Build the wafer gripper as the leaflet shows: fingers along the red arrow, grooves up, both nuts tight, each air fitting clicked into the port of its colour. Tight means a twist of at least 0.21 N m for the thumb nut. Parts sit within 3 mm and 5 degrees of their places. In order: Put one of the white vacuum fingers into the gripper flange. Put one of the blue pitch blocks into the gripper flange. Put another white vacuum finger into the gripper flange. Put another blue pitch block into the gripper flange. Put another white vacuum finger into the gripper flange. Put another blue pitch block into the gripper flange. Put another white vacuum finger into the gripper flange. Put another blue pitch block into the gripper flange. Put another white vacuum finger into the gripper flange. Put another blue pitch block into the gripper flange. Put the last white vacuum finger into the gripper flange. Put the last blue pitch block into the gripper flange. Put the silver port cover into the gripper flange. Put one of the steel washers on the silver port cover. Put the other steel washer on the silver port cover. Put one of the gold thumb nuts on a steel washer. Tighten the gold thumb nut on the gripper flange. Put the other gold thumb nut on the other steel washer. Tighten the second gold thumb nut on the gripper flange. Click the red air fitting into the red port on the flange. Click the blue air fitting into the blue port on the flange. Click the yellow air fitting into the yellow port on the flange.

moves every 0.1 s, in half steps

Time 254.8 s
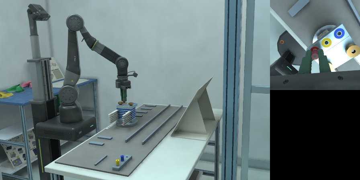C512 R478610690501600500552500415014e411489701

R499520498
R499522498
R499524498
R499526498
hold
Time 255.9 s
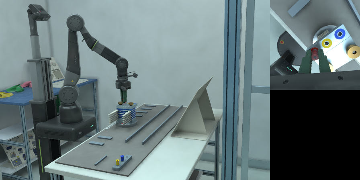C512 R478611690500600500552500415014e411489701

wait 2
R499498498500500500512
hold
R499500498
hold
R498500501
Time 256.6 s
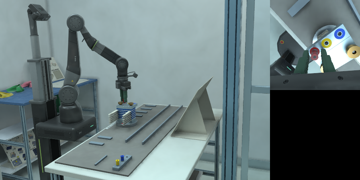C512 R478611690500600500552500415026e412489701

hold
hold
hold
R499472496500500500503
R498444488
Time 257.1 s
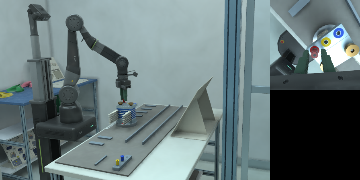C512 R478607690500600500552500415026e410489701

R499426470
R498426450
R500442423
R498466402
R499494390
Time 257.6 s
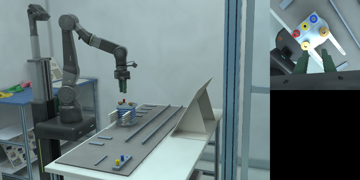C512 R478593671501600501552500415029e402488698

R499512390
R499526390
R499534390
R501536392
R499536393
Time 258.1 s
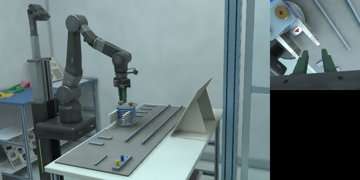C512 R479600643500600501552501415029e415490690

R499536393
R499538393
R499536393
R499534393
R501532392
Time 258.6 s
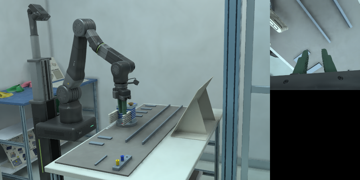C512 R479609614500600501552501415029e428497673

R499532390
R498530392
R499528393
R499526393
R499524393
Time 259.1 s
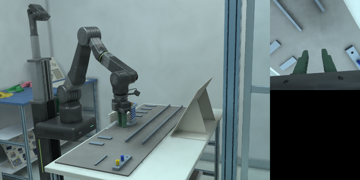C512 R479617585500600501552501415029e437508654

R498522392
R499522393
R499522393
R500520398
R498518407
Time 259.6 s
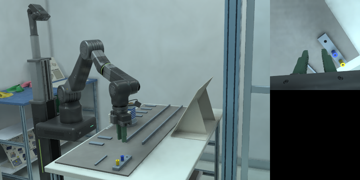C512 R479623556500600501552501415029e442525634

R499514419
R499510432
R499508447
R500504472
R499500493
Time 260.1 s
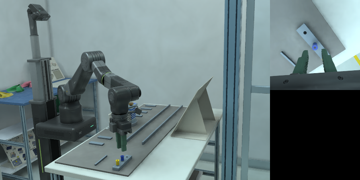C512 R479626542500600500552500415029e444539623

hold
hold
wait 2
R500496503
R501496504
hold
